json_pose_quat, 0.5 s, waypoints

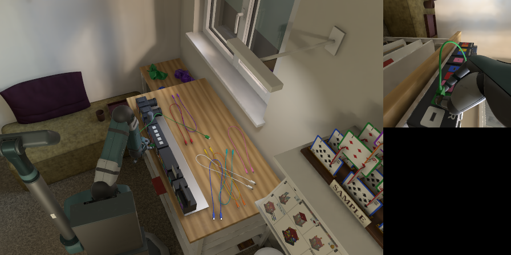R 498 -282 843, 16 -69 -71, 98 21 2, 7, tips 17 30 123, 16 58 126, 6 45 63. Base. Camera -682 -134 2351, 63 -22 -75, -29 -96 4
{"arm": {"position": [0.498, -0.282, 0.843], "rotation": [0.304, 0.586, 0.715, -0.232], "gripper": 0.007, "thumb": [0.017, 0.030, 0.123], "index": [0.016, 0.058, 0.126], "middle": [0.006, 0.045, 0.063]}, "base": [0.000, 0.000, 0.000]}

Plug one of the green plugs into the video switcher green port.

{"arm": {"position": [0.498, -0.283, 0.842], "rotation": [0.305, 0.587, 0.713, -0.233], "gripper": 0.019, "thumb": [0.016, 0.023, 0.123], "index": [0.015, 0.069, 0.125], "middle": [0.006, 0.044, 0.067]}}
